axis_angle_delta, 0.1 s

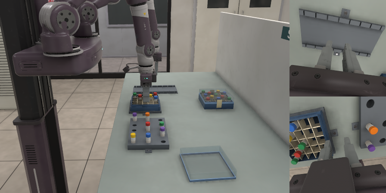R 342 35 90, 0 1 -100, 0 -100 -1, 29. L 388 395 106, -1 -1 -100, 100 -1 -1, 26. Base. Camera 330 -1056 510, 0 94 -35, 100 -1 -1

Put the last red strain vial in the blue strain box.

right position: 0.1 -6.1 -0.1; rotation: -0.99 0.13 -0.09 0.5; gripper: 3.0
left position: 0.0 0.0 0.0
